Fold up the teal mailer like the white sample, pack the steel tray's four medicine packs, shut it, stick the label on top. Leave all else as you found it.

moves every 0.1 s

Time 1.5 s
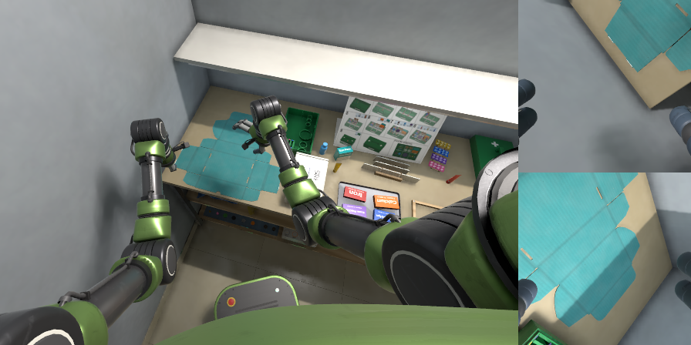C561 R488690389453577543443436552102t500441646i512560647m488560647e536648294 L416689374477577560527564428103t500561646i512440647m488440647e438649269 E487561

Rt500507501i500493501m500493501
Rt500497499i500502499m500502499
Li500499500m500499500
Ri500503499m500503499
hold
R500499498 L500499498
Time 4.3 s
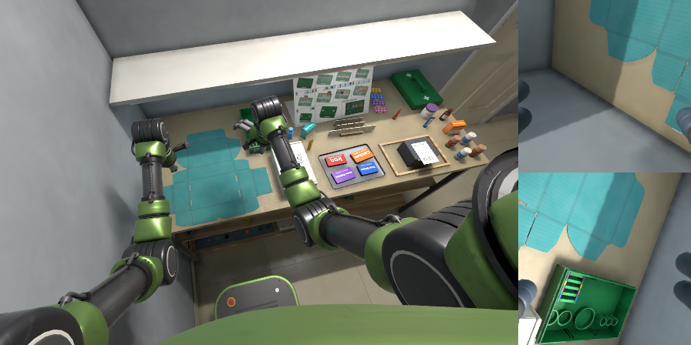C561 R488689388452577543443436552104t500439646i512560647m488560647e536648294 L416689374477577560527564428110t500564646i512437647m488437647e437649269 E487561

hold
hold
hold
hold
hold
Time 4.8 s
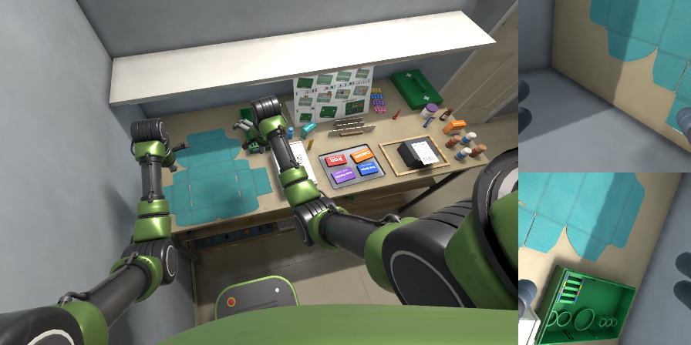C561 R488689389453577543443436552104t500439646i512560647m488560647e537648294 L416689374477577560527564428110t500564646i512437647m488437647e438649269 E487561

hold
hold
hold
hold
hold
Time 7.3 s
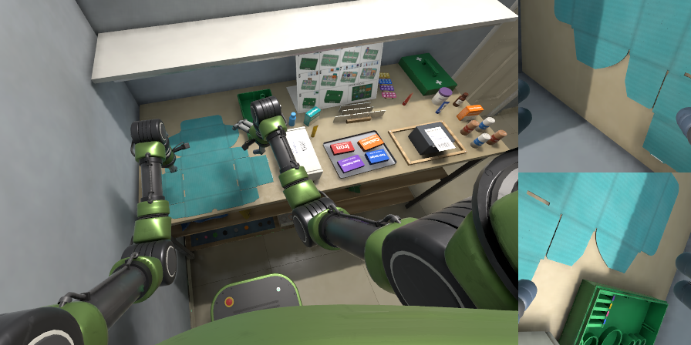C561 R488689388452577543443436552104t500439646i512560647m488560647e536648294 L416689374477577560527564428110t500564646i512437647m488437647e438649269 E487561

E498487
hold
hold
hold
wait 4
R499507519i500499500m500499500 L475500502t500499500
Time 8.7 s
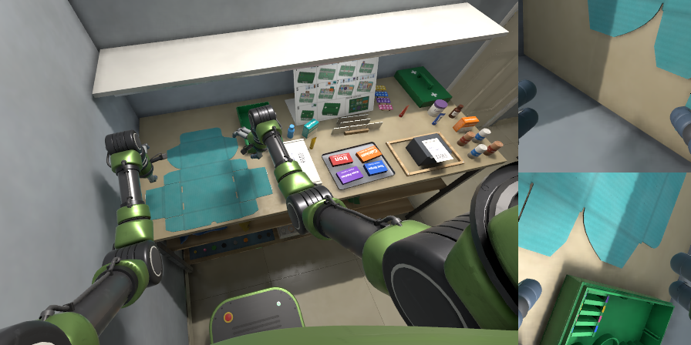C559 R485701404452577542443436551093t500444646i512555647m488555647e532640308 L394694377477577560528564428099t500559646i512442647m488442647e429646274 E487558

Rt500510500i500492500m500492500 L479532524t500491501i500507501m500507501
Rt500494499i500504499m500504499 L492519514t500498500i500502500m500502500
Lt500492500i500506500m500506500
Lt500503499i500498499m500498499
hold
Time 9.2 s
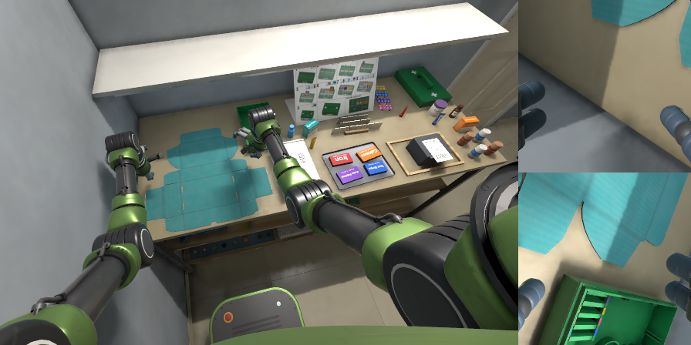C559 R485703405452577543443436551092t500445646i512554647m488554647e531639309 L388703384477577560528564429086t500551646i512448647m488448647e425641282 E487558

hold
hold
hold
hold
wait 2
R499512496 L501512497
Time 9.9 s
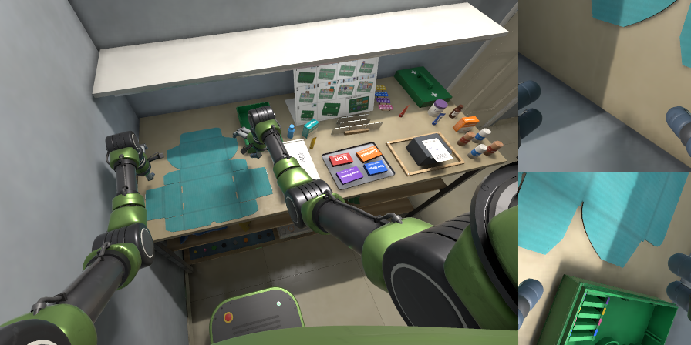C559 R485703405452577543443436551094t500444646i512555646m488555646e531639309 L388703384477576560528564429094t500556645i512445646m488445646e425640282 E487558

R498524494 L502524495
R497533492 L503533493
R497532492 L503532493
R497528493 L502527493
R497522491 L502522492
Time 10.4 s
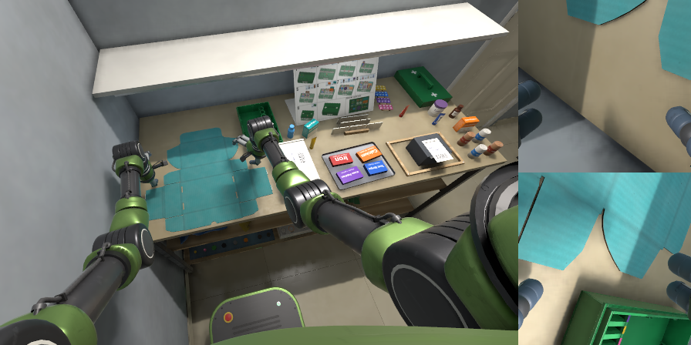C559 R484713403452577543443436551094t500444646i512555646m488555646e531638309 L389713382477577560528564429094t500556645i512445646m488445646e426641281 E487558

R496514484 L501514486
R495507475 L501507477
R495504465 L500504466
R496503459 L500503459
R497502457t500494499 L499502457t500506499
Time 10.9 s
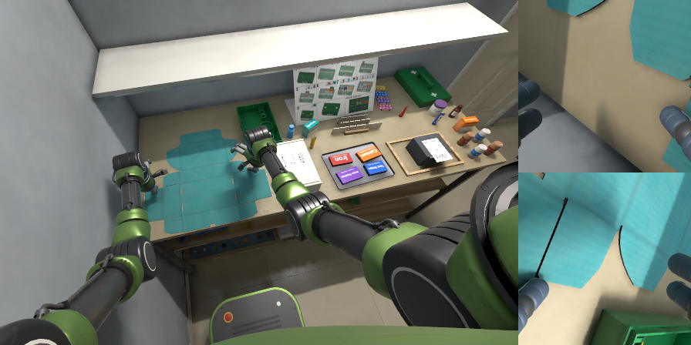C559 R482716395452577543443436551089t500448646i512555646m488555646e531644302 L389716374477576560528565429089t500551646i512445646m488445646e427646274 E487558

R498502458 L499502459t500508499
R498502463t500492499 L499502464t500509499
R498502469t500492499 L499502469t500509499
R499502478t500491499 L500502479t500510499
L500502487t500511499
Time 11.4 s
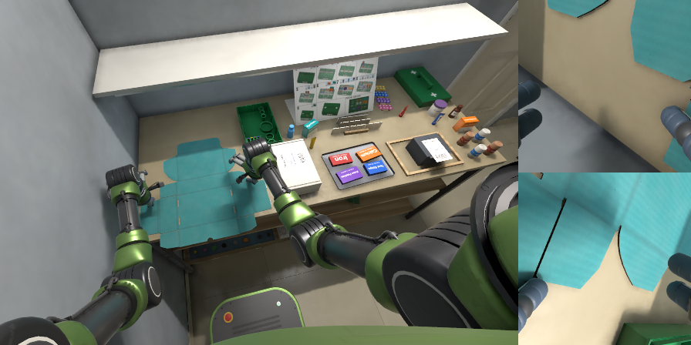C559 R481716382452577543443436551090t500447646i512555646m488555646e534650290 L388716362477576560528565429090t500552646i512445646m488445646e430652262 E487558

Rt500490498 Lt500511499
Lt500512498
Rt500490498
R501503497t500490498 Lt500512498
Rt500489498 Lt500512498 B499500500
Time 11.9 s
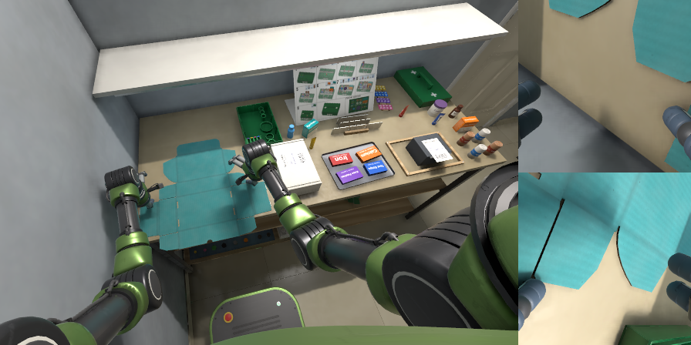C559 R481716381452577543443436551091t500446645i512555646m488555646e535651289 L388716361477576560528565429091t500554646i512445646m488445646e430652261 E487558

Rt500489499 Lt500513498 B492500500
B481501500
Rt500488499 B474501500
Rt500486498 Lt500515497 B479501500
Rt500486498 Lt500515497
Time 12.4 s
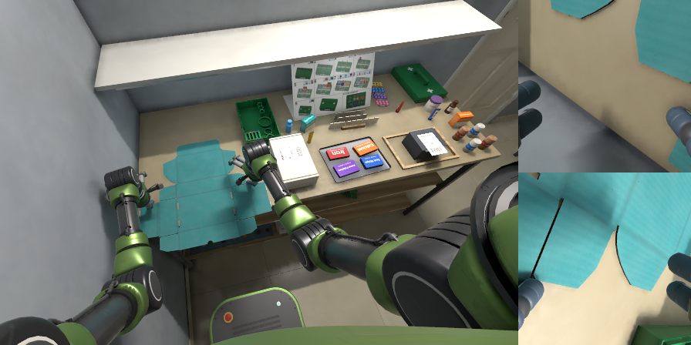C558 R481716381452577543442436551093t500444646i512555646m488555646e535651289 L388715361477576560528565429094t500556646i512445646m488445646e430652261 E487558

Rt500488498 Lt500513497
Lt500509498
Rt500494498 Lt500507499
Rt500495499 Lt500504500
Rt500496499 Lt500501500
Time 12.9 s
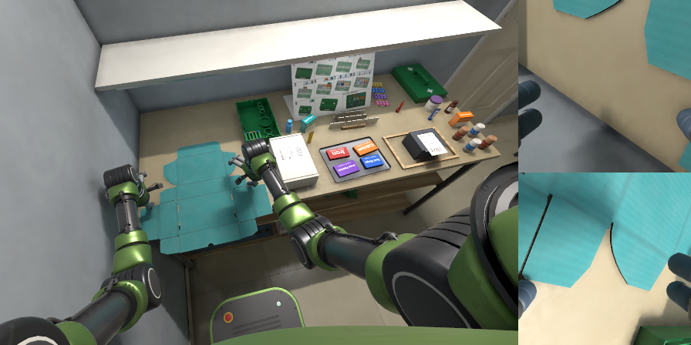C558 R481716381453578542442437553098t500439644i512555646m488555646e534650291 L388715361477578558528562427101t500563644i512445646m488445646e430652263 E487558

Rt500497500 Lt500500501
Rt500498500 Lt500499501
Rt500499500 Lt500498501
Lt500497501
Rt500499501 Lt500497501
Rt500500501 Lt500498501
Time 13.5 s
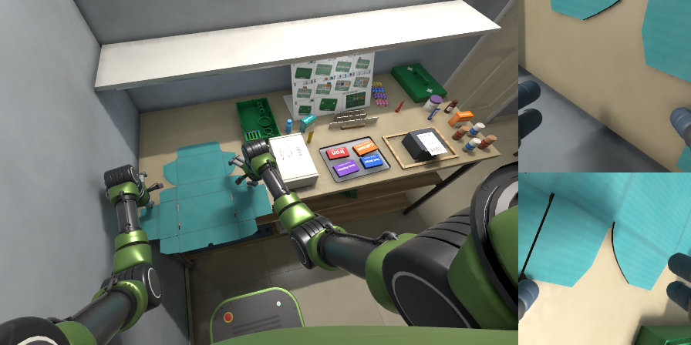C558 R481716381453578542442437552096t500441645i512555646m488555646e534650291 L388716361477578558528562427096t500558645i512445646m488445646e430652263 E487558

Lt500498501
R500501500500500500500t500500501 L500501500500500500500t500499501
R500503498 L500503498
R501503496 L501503496
R502495497 L499494497
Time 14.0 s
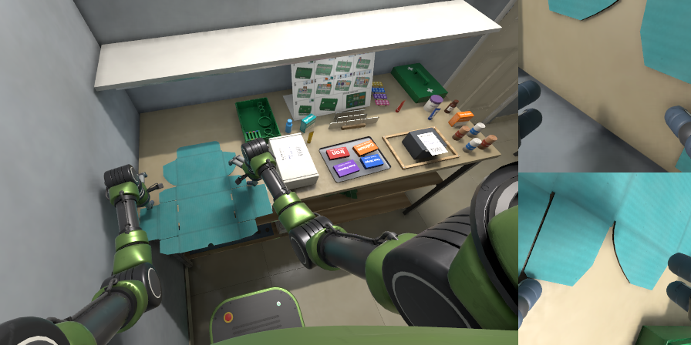C559 R481716380454579541442438553094t500443646i512555646m488555646e534650290 L388716360478579557528562426093t500555646i512445646m488445646e430652262 E487558

R503485501502499502500t500499500 L500484499502499499500
R503478504506493504500 L512477496507494493500t500503500
R504475507511485507500t500501499 L529474491512489486500t500501499
R506479506515479509500 L544477485517485480500
R507481506517476510500 L551479482519483478500
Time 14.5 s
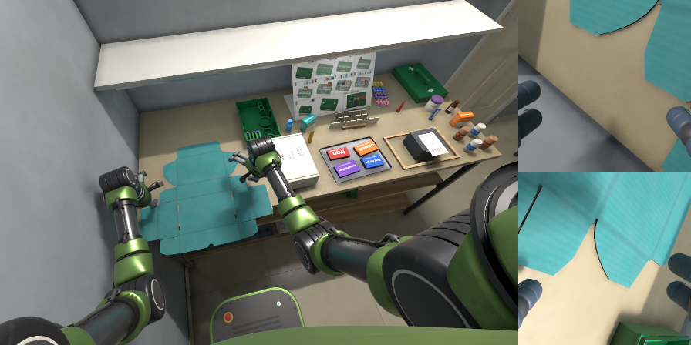C559 R482710381447574542440433544094t500443646i512555646m488555646e538652286 L393710358480576562538564433094t500557646i512445646m488445646e434654254 E487558

R508483507518476510500 L554483480520482477500
R508484507518476510500 L554487479520482476500
R507486508518476510500 L553493474520482475500
R506489509518476510500 L552499469520482475500
R502496511519477511500 L552505464520482476500
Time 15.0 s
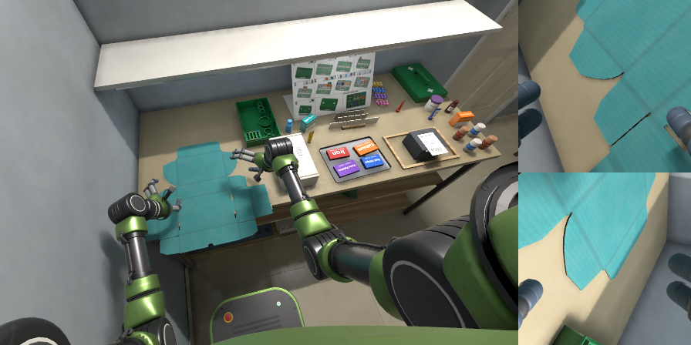C559 R484703385423554534443418502094t500444645i512555646m488555646e543654283 L416704349485562577574559467094t500557645i512445646m488445646e443658232 E487558

R497502513519478513500 L552508461521482476500
R493507515519479514500 L553512459521482476500
R491511517519479514500 L552514457520482476500
R490513519519480514500 L547519454519482477500
R491514518518481513500 L540524451518483478500
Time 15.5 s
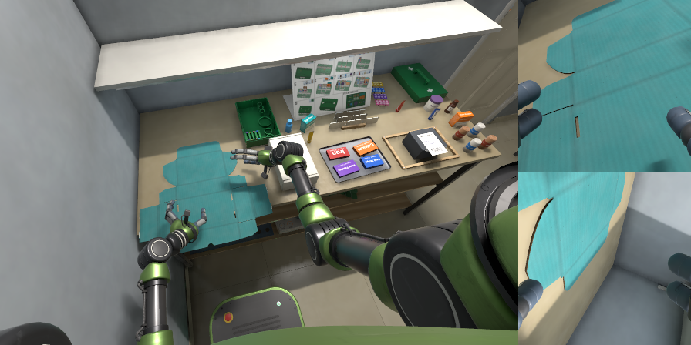C559 R481705391407531519464413466094t500444645i512555646m488555646e543651292 L436708335482544588594535501094t500557645i512445646m488445646e450654205 E487558

R494510514514487510500 L529527450515486482500
L520528452513488485500
L513526456510490488500
R500500499 L508519468507492492500
hold
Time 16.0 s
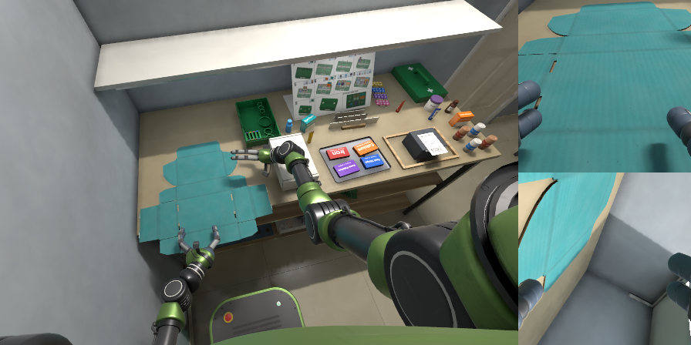C559 R479707394403520511477415453094t500444645i512555646m488555646e543646301 L445717318476534591597514520094t500557645i512445646m488445646e446649191 E487558

L501504493502498498500
hold
L500500500
hold
L500501499
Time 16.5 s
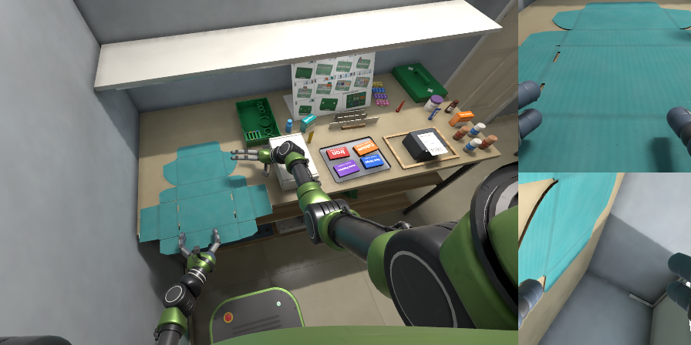C559 R479707394403521511476415453094t500444645i512555646m488555646e543646301 L445719316474532591597511523094t500557645i512445646m488445646e445649190 E487558

L500510499
L501520498500501500500
L501525498
L500523498
L500515499
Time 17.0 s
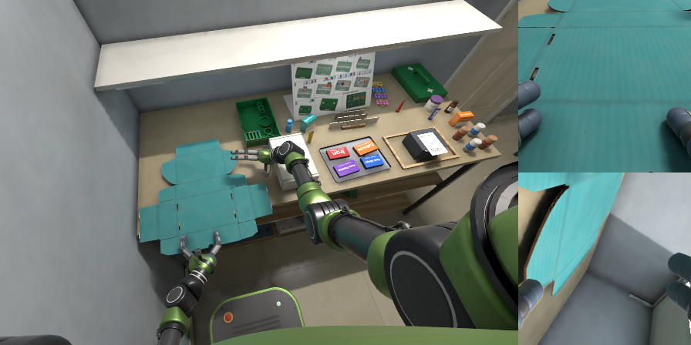C559 R479707394403521511476415453094t500444645i512555646m488555646e543646301 L446725316475532591597511522094t500556645i512445646m488445646e445651194 E487558

R498499498 L500509499
R485498495 Lt500499500
R470498490
R458497487
R455497486 L500498500
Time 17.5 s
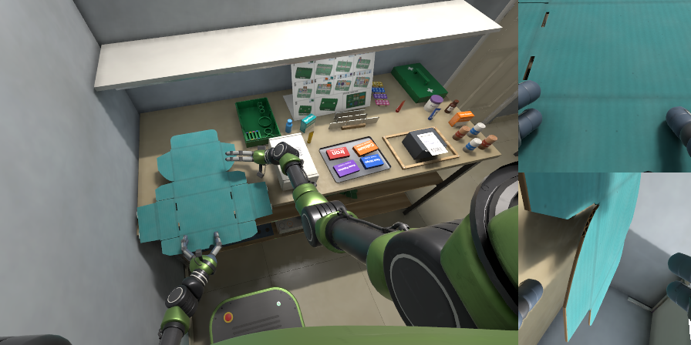C559 R472707392403521511476415453094t500444645i512555646m488555646e540647300 L445728315475532591597511522094t500556645i512445646m488445646e445651195 E487558

R466497489 L499489503
R480498493 L498480507
L496476518t500500501
L494477529
L491483542
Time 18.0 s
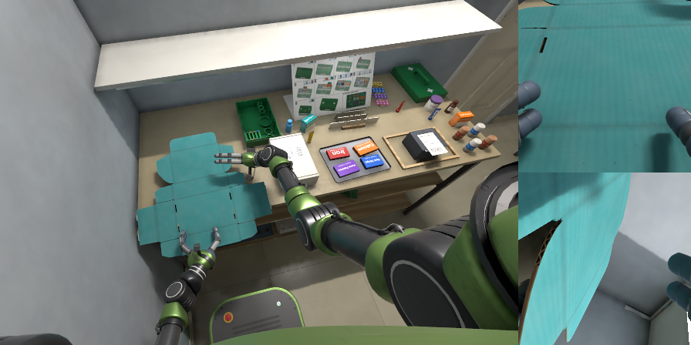C559 R464707390403521511476415453094t500444645i512555646m488555646e538647299 L445722320475532591597511522094t500556646i512445646m488445646e446651195 E487558

L489488550
L487495555t500500499
L488501554
Rt500500501 L491508539
L495512522
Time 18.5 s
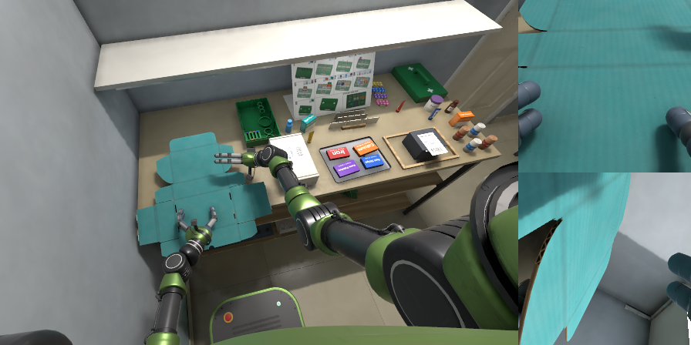C559 R464707389403521511476415453094t500444645i512555646m488555646e538647298 L440720340475532591597511522094t500556645i512445646m488445646e446656211 E487558

R501499499t500501501 L498515507
R501497497501500499500 L499515501
R503488488505496498500t500502500 L500513499
R505478478509492497500 Lt500500501
R508469468513488495500
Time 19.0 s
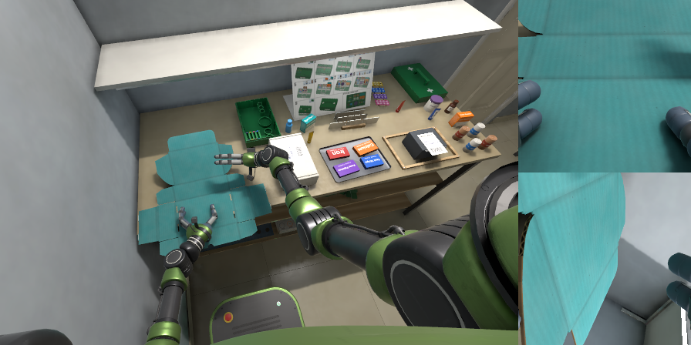C559 R464705388403521510476416450095t500443646i512555646m488555646e539649295 L440724342476532592597510522094t500556645i512445646m488445646e446657216 E487558

R509465462515486494500t500503500
R511465456515485493500
R511468453515485492500 Lt500501500
R512477451516485493500t500503500 Lt500502500m500501500
R512487450517485493500t500504500
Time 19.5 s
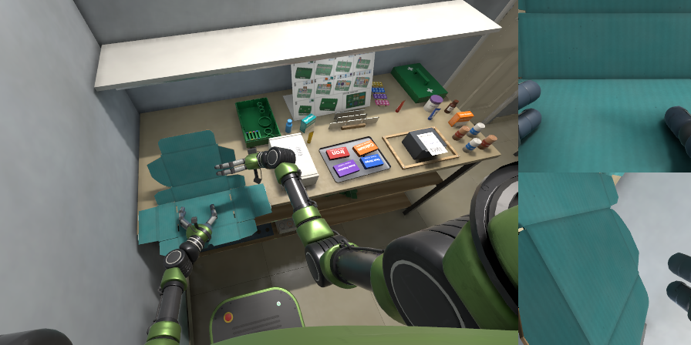C558 R468693373404529497480430431095t500443645i512555646m488555646e544655279 L440724343477531592597509522093t500555646i512445646m488444646e445657216 E487558

R513497449518485494500
R513503448518485494500 Lm500501501
R513510448519487493500
R512517448519488492500
R512526449520490492500 Lt500503500
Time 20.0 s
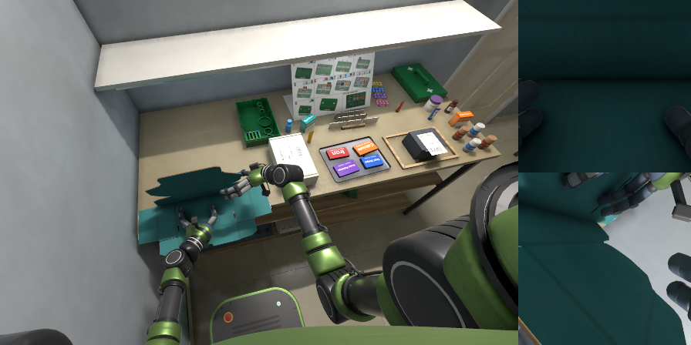C558 R473694351410542488490454412093t500445645i512555646m488555646e549658261 L439724343476531592597509522093t500555646i512445646m488445647e445657217 E487558

R511532452519490492500
R509527466513493495500t500502501 Lm500501500
R504515483 Lm500501500
R498495509499500501500t500501501
R493480531493503503500
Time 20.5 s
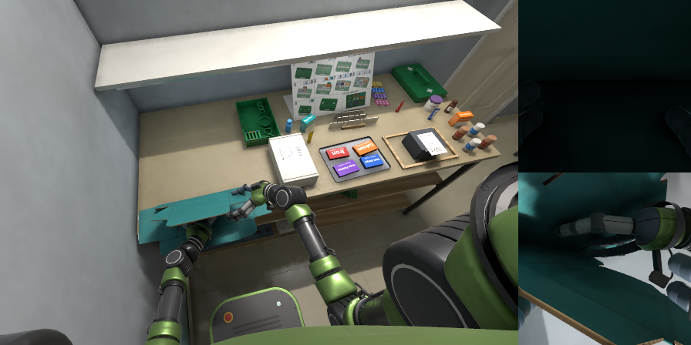C558 R476702339414550488496470405092t500445646i512555646m488555646e553658249 L439724343476531592597509522093t500556646i512445646m488445647e445657217 E487558

R490473549490505504500
R490475559489506504500t500499500 Lt500503500
R490486563488508504500
R491498564489510504500
R492513560491509503500
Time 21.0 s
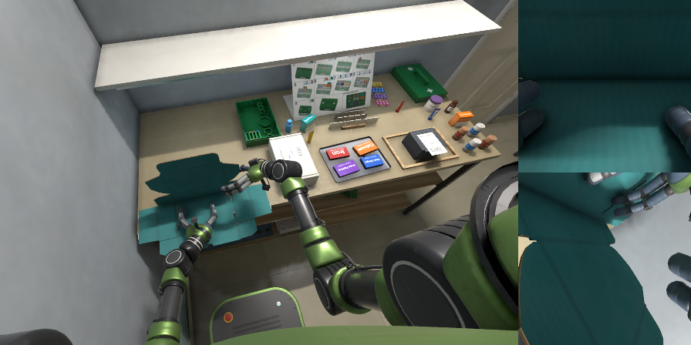C558 R473694360410543489490456411093t500445646i512555646m488555646e547657269 L439724343476531592597509522094t500556646i512445646m488445647e446657217 E487558

R496526552t500499499
R505537530499501499500
R514544506503497497500 Lm500500499
R521548486506495495500 Lt500503499
R522547479507494495500
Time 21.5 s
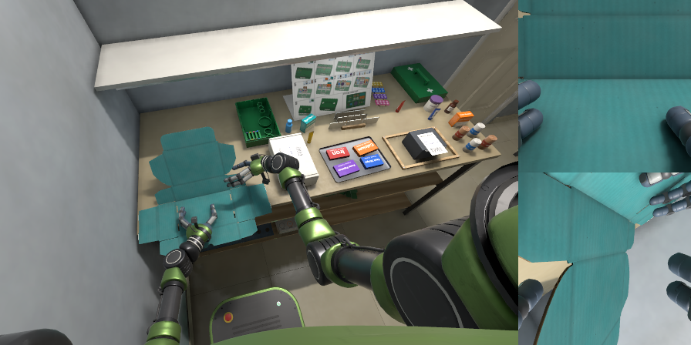C559 R474706372410543490488453412093t500444645i512555646m488555646e544655280 L440724343476531592597509522094t500556646i512445646m488445647e446657216 E487558

R517535482505495496500
L500505498
R504508496 Lt500502500
R501502498500500499500
Lm500499501
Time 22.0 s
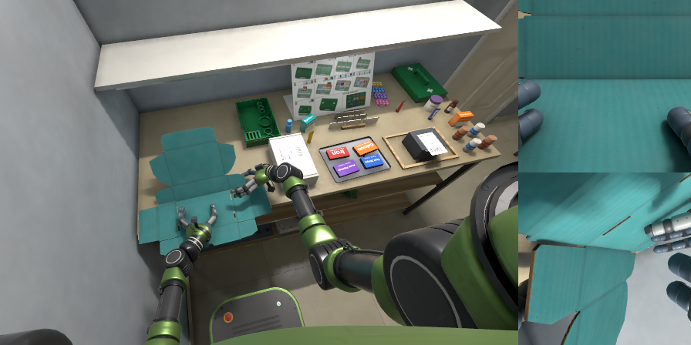C558 R479717367412547487491459409094t500444645i512555646m488555646e545656278 L439724343476531592597509522094t500557645i512445646m488446646e445657217 E487558

Lt500501500
R500500500
R500500500
R500499499 Lm500498500
R501495490500499499500
R502490480500498498500
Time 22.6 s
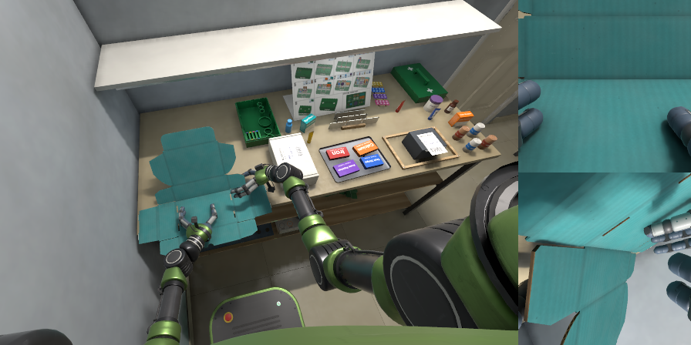C558 R479716366413547487491458410094t500444645i512555646m488555646e546656278 L439724343476531592597509522094t500557645i512445646m488445647e445657216 E487558

R500485472500498496500 Lt500500501
R497482468500499496500
R490481469498501495500t500501501
R483482472497502494500 L500505498497499502500
R474484477494505493500 L500505498491499500500
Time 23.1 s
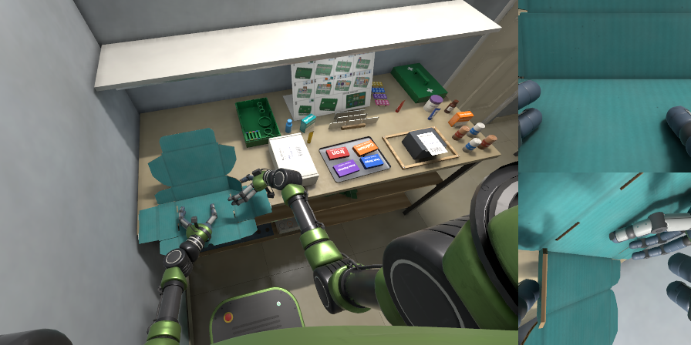C558 R478711356415552486489458410095t500442645i512555646m488555646e548658266 L439724343476531592597509522094t500556646i512445646m488445647e445657217 E487558

R467488483493507492500 L501504498484497498500i500501501
R462493489494510494500t500503500 L500504498478496496500t500497500i500504501m500503500
R461498494496511497500 L500504498476495495500t500493500i500507501m500506500
R470500498 L499504498475496495500t500491500i500508500m500508500
R485500499500505500500t500502500 L499505498474496494500t500492500i500504500
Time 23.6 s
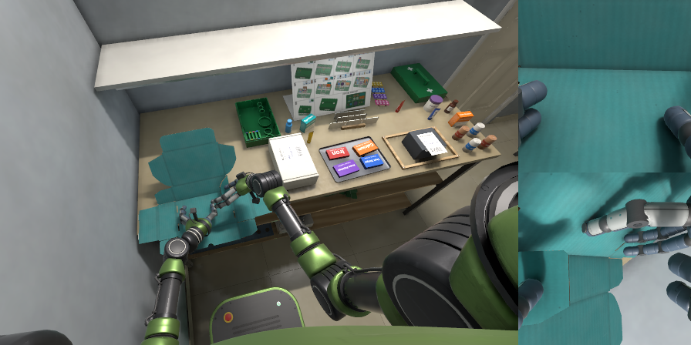C558 R464708351419558492475453415093t500444645i512555646m488555646e546658265 L440723344476554581597508523090t500554646i512450647m488444647e445657216 E487558

R508496500500502500500 L498505498474497494500t500495501i500499500m500506501
R528491499500502500500 L498506498474497493500t500497501i500497500m500504501
R544489495503505502500 L498506497474497493500t500499501i500496500m500503501
R553490488505509504500 L498507497474497492500t500499500m500501500
R551494476508513505500t500499500 L499508496474497492500t500499500i500497500
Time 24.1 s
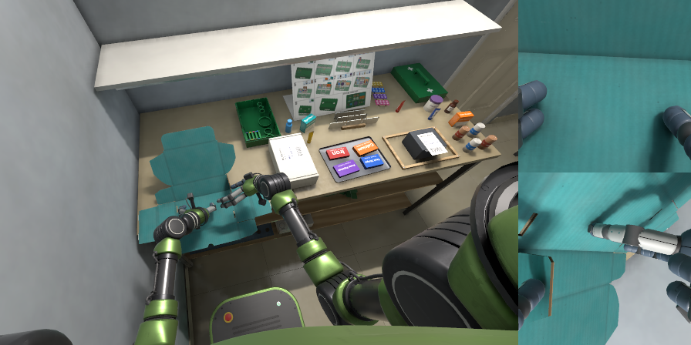C559 R473705350418557498471455416092t500445645i512555646m488555646e550658258 L439723344481579559597506523089t500554646i512449647m488446647e444658224 E487558

R544498463508515506500 L499508496474498492500t500500499
R530502447508516505500 L499508495474498492500
R519505437508516505500t500499500 L499508495475498492500
R509507435507514504500 L499508495481499494500t500500501m500500501
R504508439506512504500 L500508495488499496500i500499500
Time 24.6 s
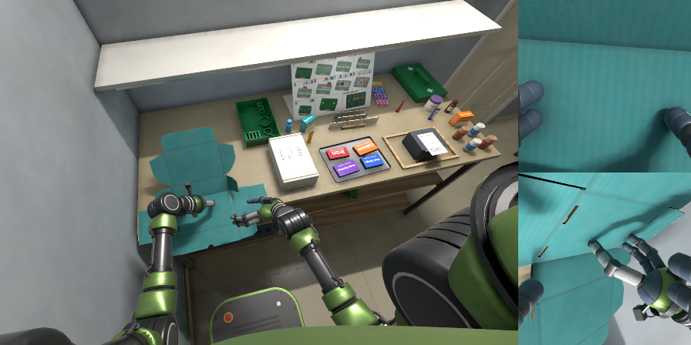C558 R486706332417551522455461419093t500444645i512555646m488555646e564654231 L439723345489594531597504524091t500555645i512447647m488446646e442658239 E487558

R500508443505511503500 Lt500500501
R495510445505509503500
R490511447505509502500
R485513450506508502500
R480514453506508501500
